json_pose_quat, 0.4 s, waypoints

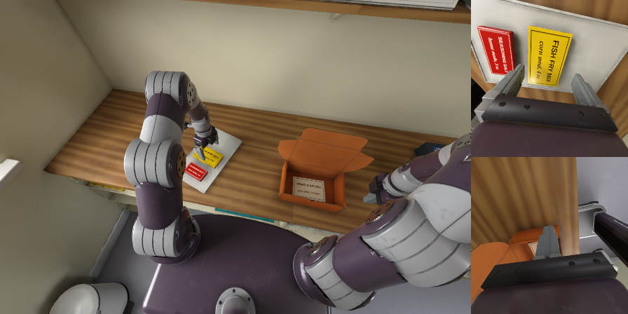R 332 -411 143, 1 0 -100, -100 4 -1, 0. L 473 237 71, -1 -6 -100, 94 -35 1, 94. Base. Head 12 58. Camera 10 13 793, 52 11 -85, 21 -98 0
{"right": {"position": [0.332, -0.411, 0.143], "rotation": [0.004, -0.691, 0.723, -0.004], "gripper": 0.000}, "left": {"position": [0.473, 0.237, 0.071], "rotation": [0.021, 0.822, 0.569, -0.024], "gripper": 0.094}, "base": [0.000, 0.000, 0.000], "head": [0.207, 1.006]}

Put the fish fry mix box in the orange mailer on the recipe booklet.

{"left": {"position": [0.466, 0.244, 0.023], "rotation": [0.000, 0.818, 0.575, 0.005]}}
